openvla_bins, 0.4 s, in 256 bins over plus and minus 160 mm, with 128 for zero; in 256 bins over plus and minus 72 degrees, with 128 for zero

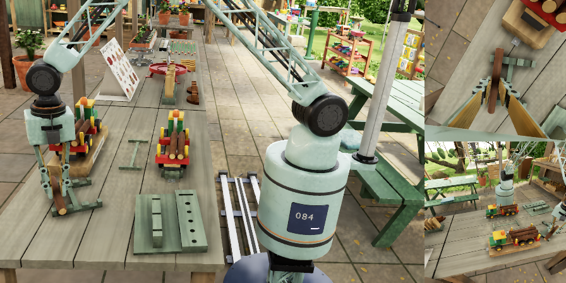R -462 138 1156, -7 91 40, 88 -13 46, 22. Base. Camera 667, 7 -91 -40

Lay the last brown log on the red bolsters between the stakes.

134 73 105 128 128 127 0 128 128 128
